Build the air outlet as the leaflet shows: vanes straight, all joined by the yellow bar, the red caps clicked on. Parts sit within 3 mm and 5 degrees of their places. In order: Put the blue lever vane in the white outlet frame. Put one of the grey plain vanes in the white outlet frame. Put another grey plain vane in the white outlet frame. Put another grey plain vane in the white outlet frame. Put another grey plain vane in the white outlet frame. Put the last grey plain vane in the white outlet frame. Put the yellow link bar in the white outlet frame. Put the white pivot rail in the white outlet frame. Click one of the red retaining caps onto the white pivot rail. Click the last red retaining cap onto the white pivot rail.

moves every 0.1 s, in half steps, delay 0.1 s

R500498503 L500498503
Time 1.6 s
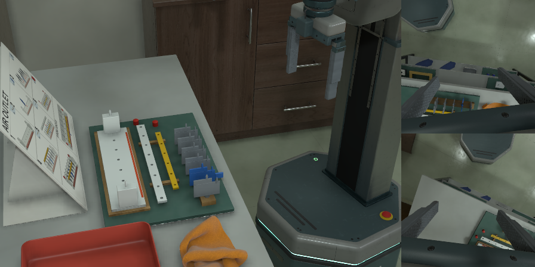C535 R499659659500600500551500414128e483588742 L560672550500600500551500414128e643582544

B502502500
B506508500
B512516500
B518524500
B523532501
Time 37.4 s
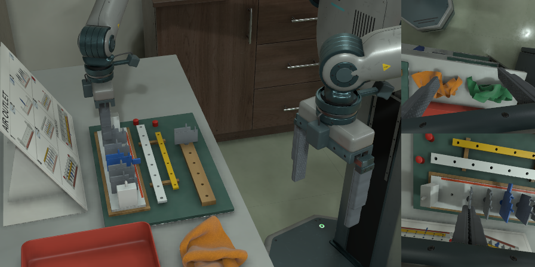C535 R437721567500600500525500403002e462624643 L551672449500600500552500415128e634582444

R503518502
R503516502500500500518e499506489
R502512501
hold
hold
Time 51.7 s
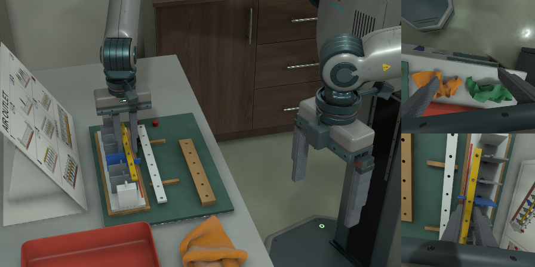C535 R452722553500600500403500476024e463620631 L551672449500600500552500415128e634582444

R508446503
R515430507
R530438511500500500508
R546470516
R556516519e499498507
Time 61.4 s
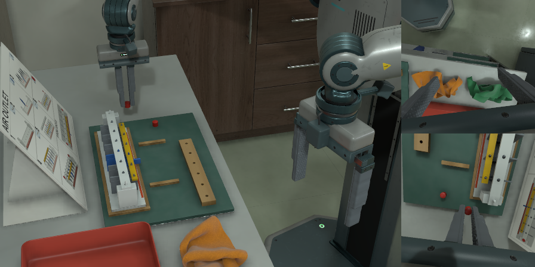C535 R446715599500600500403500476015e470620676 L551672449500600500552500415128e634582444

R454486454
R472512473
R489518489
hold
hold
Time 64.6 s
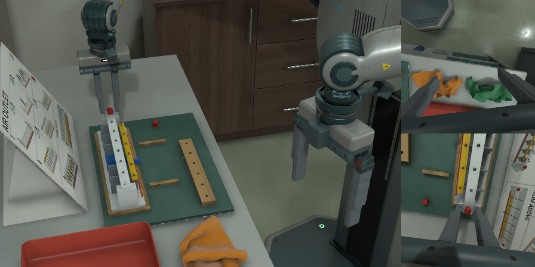C535 R437715589500600500403500476028e466621665 L551672449500600500552500415128e634582444

R503488502
R505464504
R517452508
R538458517
R566492529e513488535
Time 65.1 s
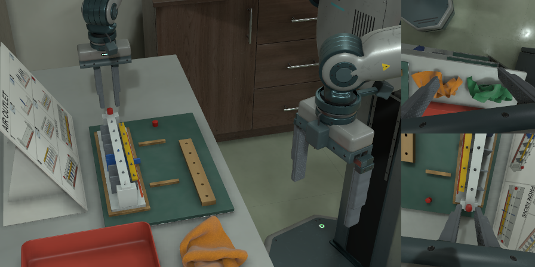C535 R438710590500600500403500476028e466619666 L551672449500600500552500415128e634582444

R589528539
R604560545
R610574548
R599574542
R578566533
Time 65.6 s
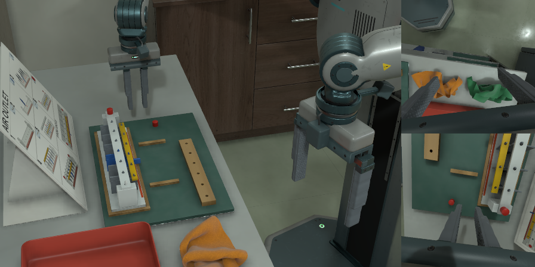C535 R457718598500600500403500476028e469621676 L551672449500600500552500415128e634582444

R551548519
R527526511
hold
hold
hold
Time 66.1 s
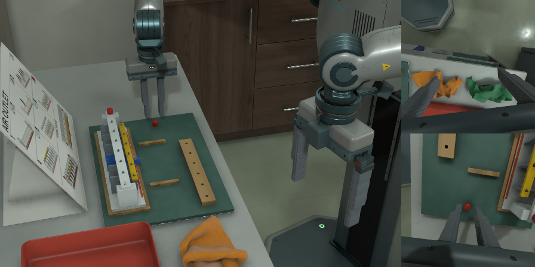C535 R465726601500600500403500476028e470626680 L551672449500600500552500415128e634582444

R502514501e496500492
R503528502e495510491
R503538502e493526489
R503536502e496536499
R503524502e499534502
R502512501e499518502
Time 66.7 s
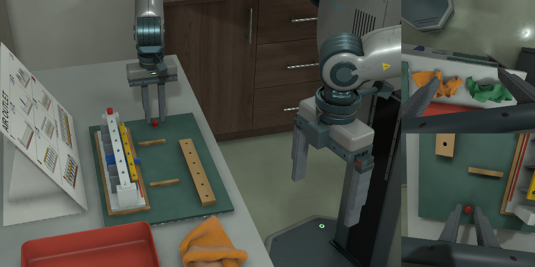C535 R465732602501600500403501476028e469629679 L551672449500600500552500415128e634582444

Re498506499
R503498500499500502472
hold
hold
hold
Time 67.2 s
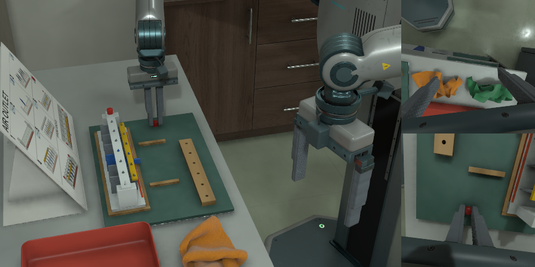C535 R466733602500600500403500476015e469631679 L551672449500600500552500415128e633581444

R500496500
R501480498
R499458492
R497436468
R494424439
R492426410
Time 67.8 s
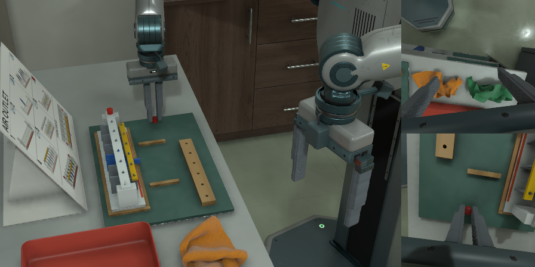C535 R465728600500600499403500476015e470629679 L551672449500600500552500415128e633581444

R491436391e472458392
R489448380e474464381
R487458376
R487464373
R487470373
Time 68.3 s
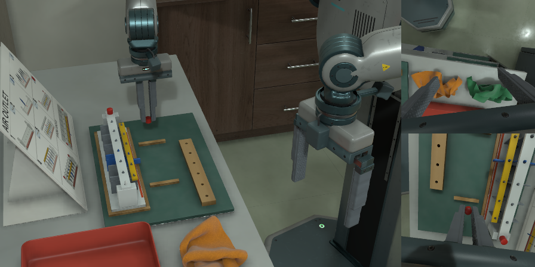C535 R463715578500600500403500476015e464621659 L551672449500600500552500415128e634582444

R488476372
R487478371
R487482371
R487482371e511500369
R488484372
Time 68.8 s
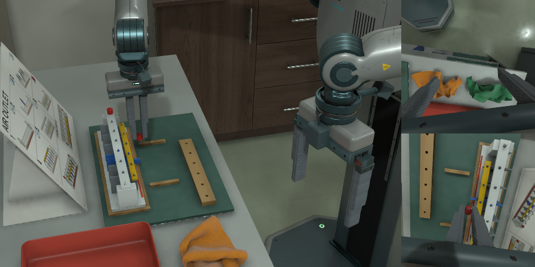C535 R460710550500600500403500476015e463620632 L551672449500600500552500415128e634582444

R487486371
R487492373
R487500381
R490514409
R493522441
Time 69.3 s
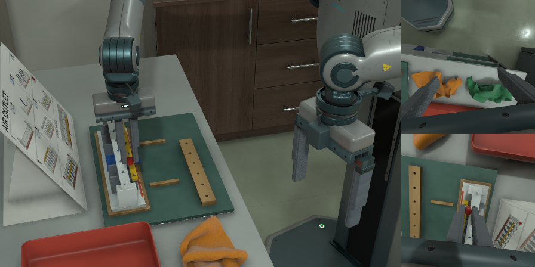C535 R457708523501600500403501476015e468622605 L551672449500600500552500415128e634582444

R495520474
hold
hold
hold
hold
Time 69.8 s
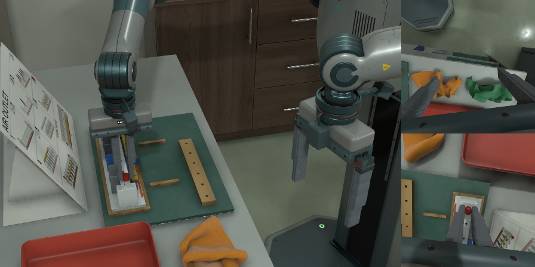C535 R455711515500600500403500476015e470625597 L551672449500600500552500415128e634582444

R500502503
R500506503
R499512504
R500516503
R500520503
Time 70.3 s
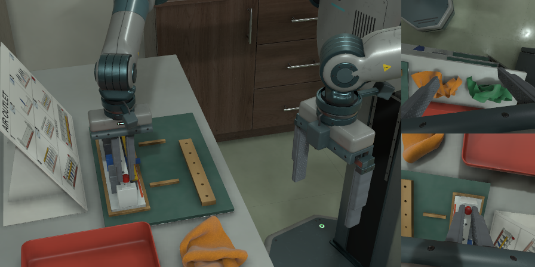C535 R455713515500600500403500476015e470626597 L551672449500600500552500415128e634582444

R500520503
R500520503
R500520503
R500520503
hold
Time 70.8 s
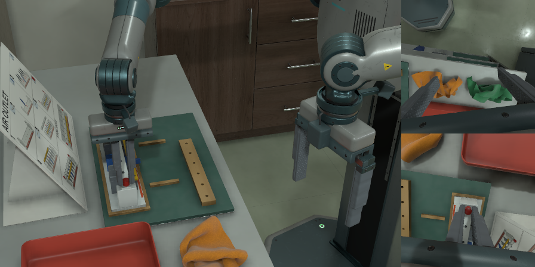C535 R455715515500600500403499476015e470628597 L552672449500600500552500415128e634582444

R500512503
R500504503
R500496503
R502492504
R502490504
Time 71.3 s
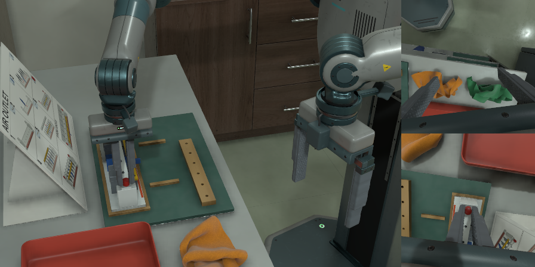C535 R455715515500600500403500476015e470628597 L551672449500600500552500415128e634582444

hold
hold
hold
R502496501
hold
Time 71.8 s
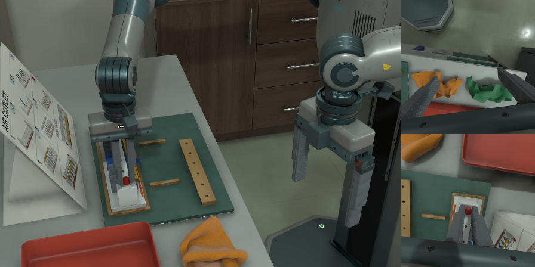C535 R455714515500600500403500476015e470627597 L551672449500600500552500415128e634582444

R502498501
R502502501
R502504501500500500513
R500504503
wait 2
R500486503
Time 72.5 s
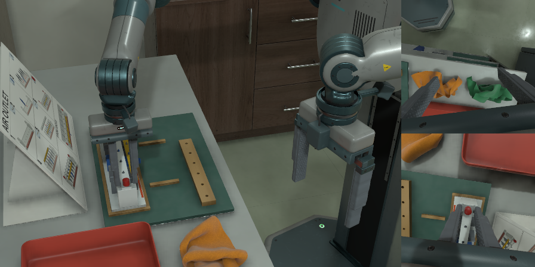C535 R455715514500600500403500476028e470628597 L551672449500600500552500415128e634582444

R500464503
R508430503500500500522
R519398508
R545384514e506426515
R570386521
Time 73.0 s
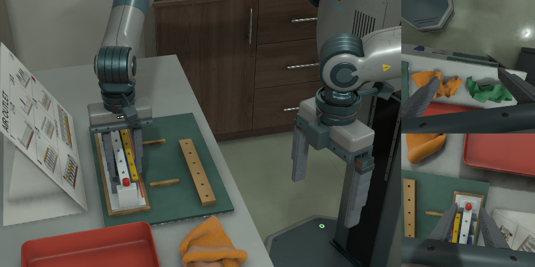C535 R456706515500600500403500476050e470622598 L551672449500600500552500415128e634582444

R584406525
R580430524
R559456518
R531478512
R512492507
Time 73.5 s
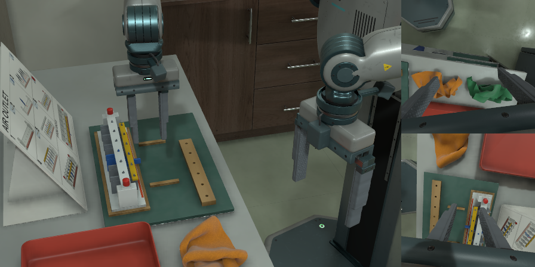C535 R471687518499600500403499476050e471608604 L552672449500600500552500415128e634582444

hold
hold
hold
hold
hold
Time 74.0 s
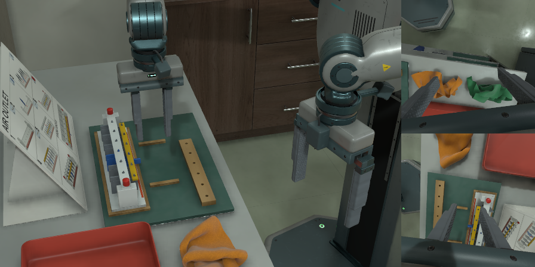C535 R472686519500600500403500476050e471608604 L551672449500600500552500415128e634582444

hold
hold
hold
hold
hold
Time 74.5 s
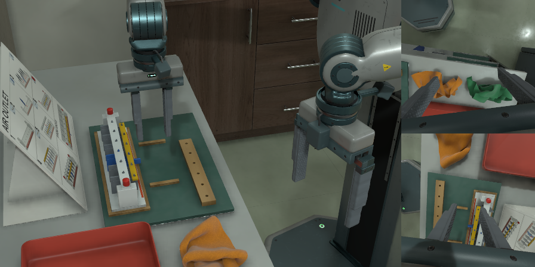C535 R472686519500600500403500476050e471608604 L551672449500600500552500415128e634582444

done
